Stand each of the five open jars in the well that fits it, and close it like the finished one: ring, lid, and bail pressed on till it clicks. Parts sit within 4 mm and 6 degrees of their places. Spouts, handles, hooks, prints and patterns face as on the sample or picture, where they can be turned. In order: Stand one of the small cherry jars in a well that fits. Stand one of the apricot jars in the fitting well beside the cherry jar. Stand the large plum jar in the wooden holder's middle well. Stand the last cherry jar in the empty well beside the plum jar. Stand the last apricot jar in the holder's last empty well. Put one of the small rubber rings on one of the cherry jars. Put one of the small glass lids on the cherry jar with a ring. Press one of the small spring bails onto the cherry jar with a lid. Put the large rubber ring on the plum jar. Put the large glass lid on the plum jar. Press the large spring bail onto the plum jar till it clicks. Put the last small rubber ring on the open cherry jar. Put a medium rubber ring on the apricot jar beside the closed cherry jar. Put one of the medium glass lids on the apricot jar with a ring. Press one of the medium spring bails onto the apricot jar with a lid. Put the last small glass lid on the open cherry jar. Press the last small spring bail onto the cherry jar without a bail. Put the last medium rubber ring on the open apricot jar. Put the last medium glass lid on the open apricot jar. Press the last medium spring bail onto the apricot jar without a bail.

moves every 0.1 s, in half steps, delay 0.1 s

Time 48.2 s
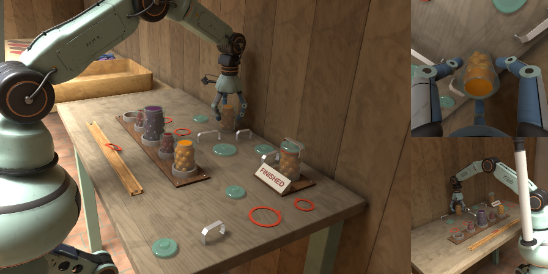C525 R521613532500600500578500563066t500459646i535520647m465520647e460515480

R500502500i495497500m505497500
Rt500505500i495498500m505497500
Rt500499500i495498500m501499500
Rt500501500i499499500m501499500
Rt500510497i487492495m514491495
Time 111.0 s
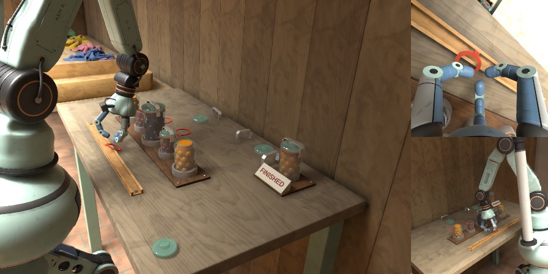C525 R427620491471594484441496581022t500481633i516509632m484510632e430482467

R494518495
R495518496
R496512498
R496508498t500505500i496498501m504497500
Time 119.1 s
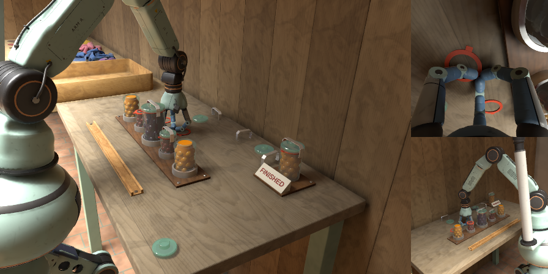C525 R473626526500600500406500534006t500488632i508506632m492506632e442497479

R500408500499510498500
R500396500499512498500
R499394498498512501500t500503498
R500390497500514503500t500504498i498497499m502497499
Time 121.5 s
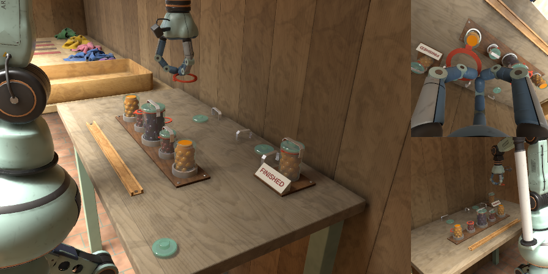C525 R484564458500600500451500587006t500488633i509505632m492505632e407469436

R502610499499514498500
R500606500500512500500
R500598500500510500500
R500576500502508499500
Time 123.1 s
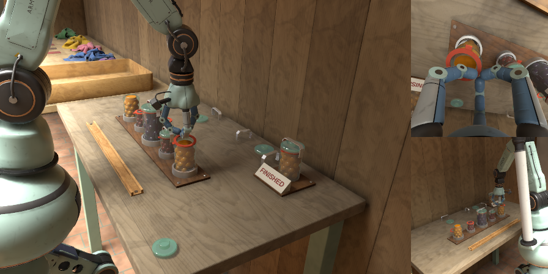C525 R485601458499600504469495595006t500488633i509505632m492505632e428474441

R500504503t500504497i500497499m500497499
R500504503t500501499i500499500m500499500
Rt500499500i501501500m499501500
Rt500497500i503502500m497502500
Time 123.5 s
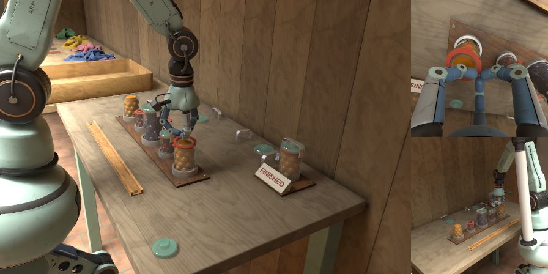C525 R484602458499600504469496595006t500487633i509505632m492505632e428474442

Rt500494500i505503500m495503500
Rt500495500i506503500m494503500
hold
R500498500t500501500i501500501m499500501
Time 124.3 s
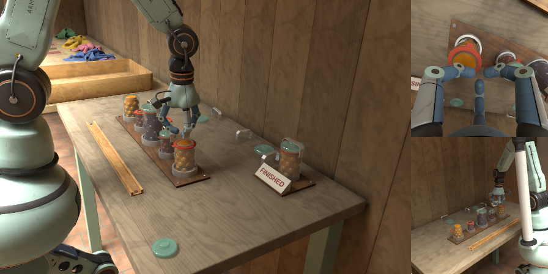C525 R485599458499600504469496595017t500483633i514508633m486508633e427474441

R577502539497484500500
R584514542499480498500t500498500i502501500m498501500
R590522543499478498500
R587524542499476498500t500498500i502501500m498501500
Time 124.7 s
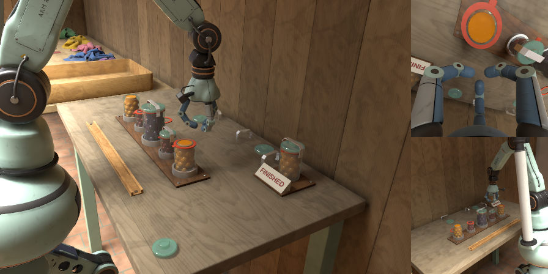C525 R500599466499600503457497590020t500482633i516509633m484509633e438479445

R585526543500476497500
R588528544500474497500t500498500i502501500m498501500
R588530544499476498500
R584530542499476498500t500498500i502501500m498501500
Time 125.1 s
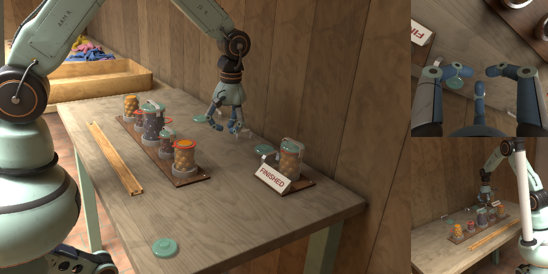C525 R522605476498600502440498580025t500480633i518510633m482510633e457494453

R585534543499476496500t500498500
R583534540499478496500t500498500i502501500m498501500
R578538537500482497500t500498500
R568542534500484497500
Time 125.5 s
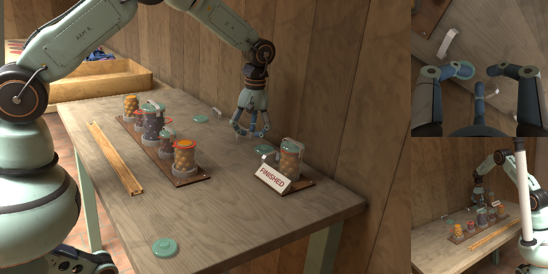C525 R540612485499600500427499568029t500477633i520511633m480511633e470511458

R544542522499490498500
R520536510499494498500
R504520502
R500506500502500499500
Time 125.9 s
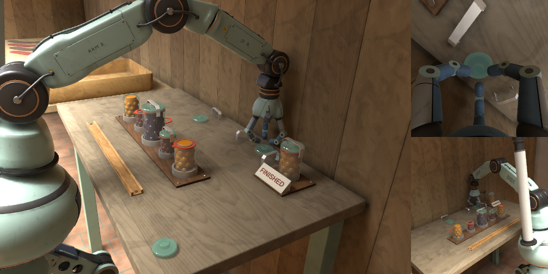C525 R548620489500600499422500563031t500477633i520512633m480512633e475520461

hold
hold
R502508499
R502516499
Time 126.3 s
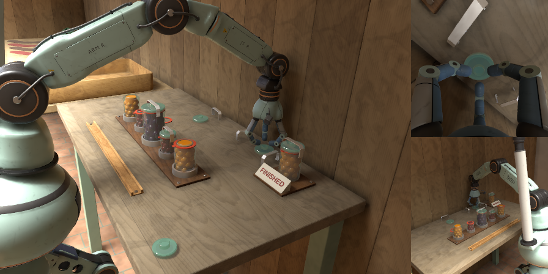C525 R548621489500600500422500563031t500477633i520512633m480512633e475520461

R502518499
R500516500t500506500i495497500m505497500
R500514500
R500510500i495497500m505497500
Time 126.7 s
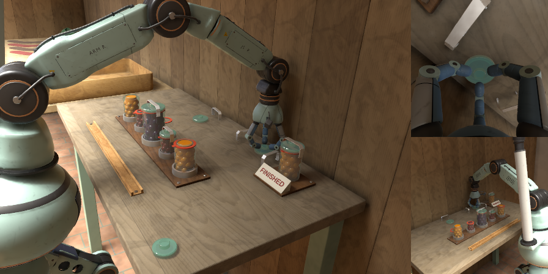C525 R548624489500600500422500563029t500478633i520511633m480511633e475522461

Rt500504500i495497499m505497499
R500504500t500499500i499500500m505497500
Rt500500499i497499498m503499498
Rt500503497i494497496m505497496
R499504498t500506496i491495494m508496494
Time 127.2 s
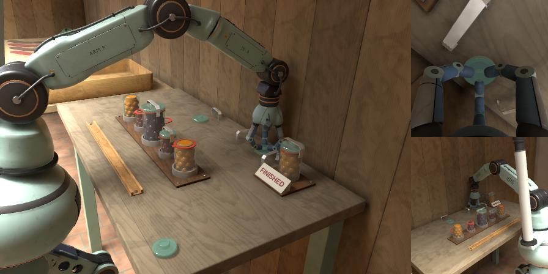C525 R548625489500600500422500563019t500482633i516509633m486508633e476523461

hold
R500500500
R497486500
R492470496500502500500
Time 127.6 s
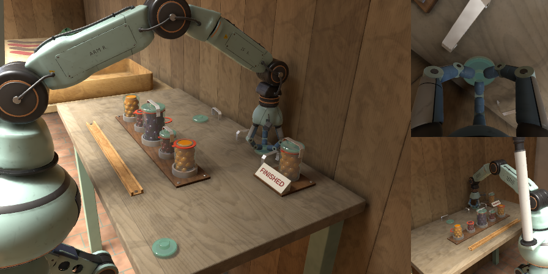C525 R548625489500600500422500563017t500483632i514508632m486507632e476523461

R471454482
R450448467500504500500
R433446458500506500500
R422450453500506500500
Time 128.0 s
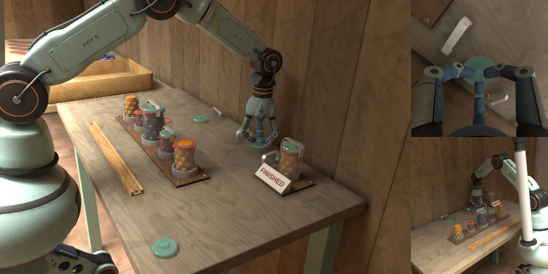C525 R540616484500600500424500565017t500483631i514508632m486507632e471512459

R421456452500506500500
R418458451500508503500
R418460451500508503500
R419462449498506501500
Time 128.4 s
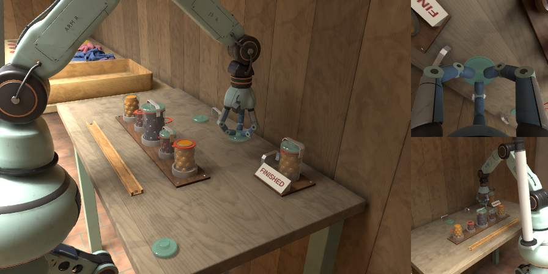C525 R521605472501600501428500569017t500483631i514508632m486507632e453490451

R419462449498506501500
R416462448500508503500
R417466450500508503500
R417468447498506501500
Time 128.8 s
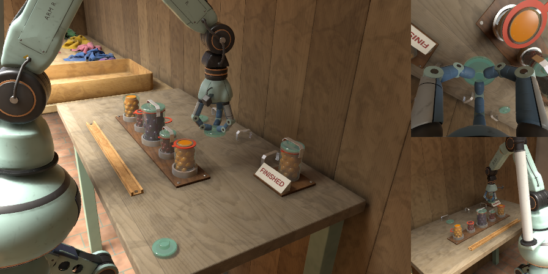C525 R505598463501600501431500573017t500483631i514508632m486507632e441481446

R420474450498506501500
R425484454
R449504469500502503500
R478518484
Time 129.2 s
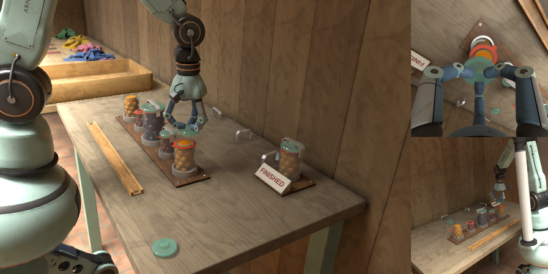C525 R488593452501600500434500575017t500483631i514508632m486507632e425473440

R494518495
Ri493494495
hold
hold
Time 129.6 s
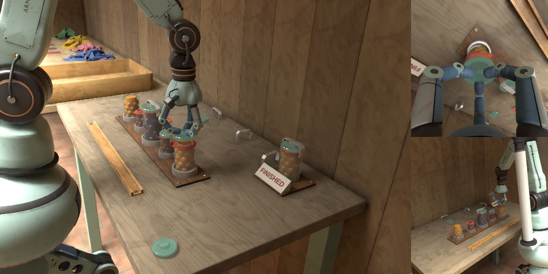C525 R486596451500600500434500575017t500483631i515508632m486508632e425473440

R503506500500502500500
R504514502
R503516500
R500514500
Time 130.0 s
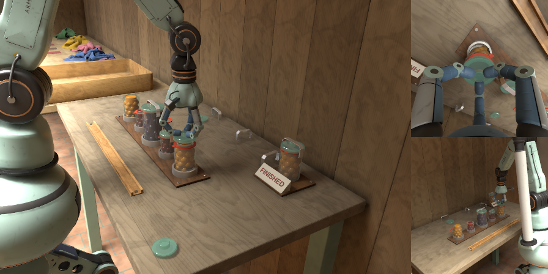C525 R487599451500600500435500576017t500483632i515507632m487508632e427474440

R500512500
R500510500
R500506500i492496495m506495496
R500504500t500504498i494497497m505496497
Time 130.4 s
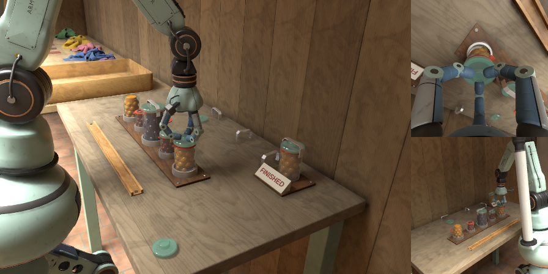C525 R487601451500600500435500576017t500483632i515507632m487507632e428474441

R500504500t500501499i498499499m502499499
Rt500499500i501500500m500501500
R500502500t500497500i503501500m498502500
Rt500495500i504502500m496503500
Ri504502500
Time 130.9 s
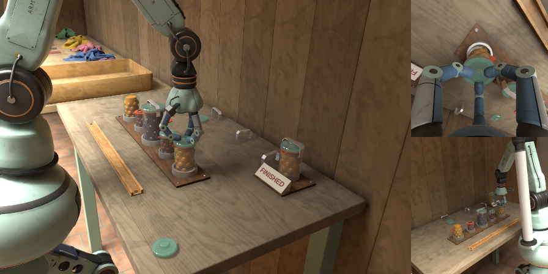C525 R487601451500600500435500576020t500481632i516508632m485508632e429474441

Rm497502500
R500498500t500498500i503501500
R500488500m498501500
R501478502499502498500t500500501i501501500m498501500
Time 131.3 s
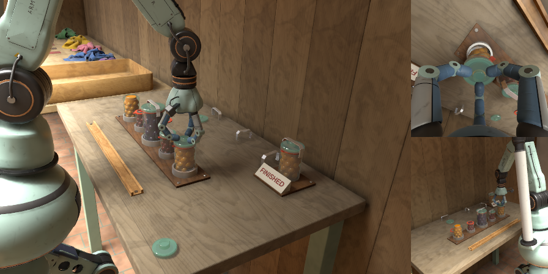C525 R487601451500600500435500576028t500477632i520510632m482510632e429474441

R512474503500518500500i500501501m498501501
R528476507500536500500
R544488512500554500500i500501501
R555498516500566500500
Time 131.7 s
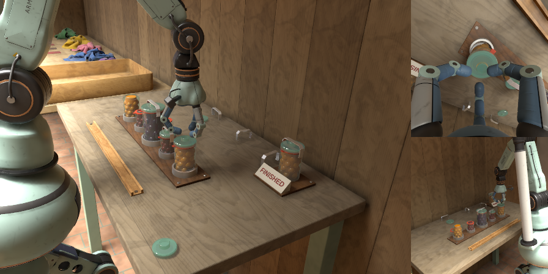C525 R490596452500600500446500584030t500477633i521511632m480511632e427474440

R556504515500570500500
R554508515500574500500
R554510515502574499500
R551510514502572499500
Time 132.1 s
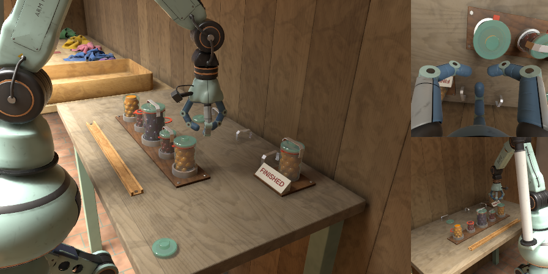C525 R502597455500600499495500600031t500477633i520512633m480511633e436478442

R548512514502572499500
R545512513500572500500
R547512512500574500500
R547512512500574497500
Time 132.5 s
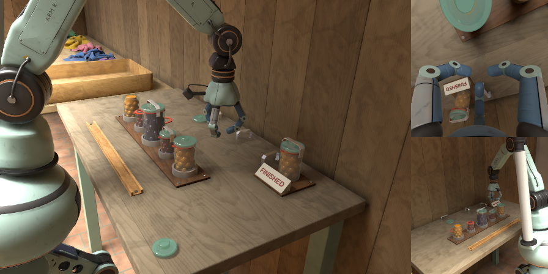C525 R512599458499600500547500589031t500477633i520512633m480511633e445483444

R546512511500572497500
R544512512502572499500
R544514512500572500500
R547514512500574500500
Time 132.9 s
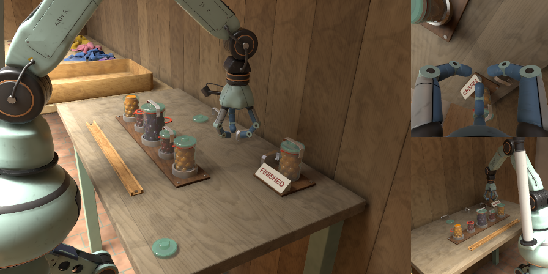C525 R522602461500600500586500551031t500477633i520512633m480511633e453488446

R547514512502572499500
R544514512502572499500
R548516514499574498500
R548518514499572498500
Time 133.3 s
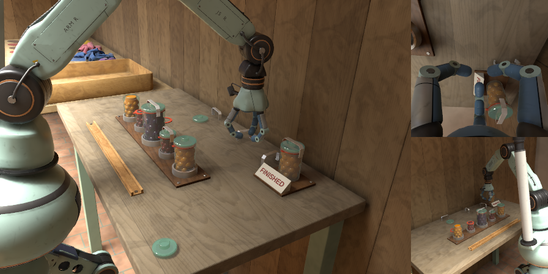C525 R533605464500600500600500492031t500477633i520512633m480511633e462498448

R551520514502572499500
R552522513502570499500
R552526513500570497500
R548532514499564498500
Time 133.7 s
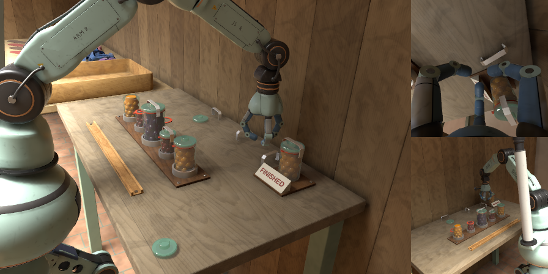C525 R545610467500600500581500442031t500477633i520512633m480511633e471508450

R530532510500544500500
R515530504502526499500
R504518499
hold
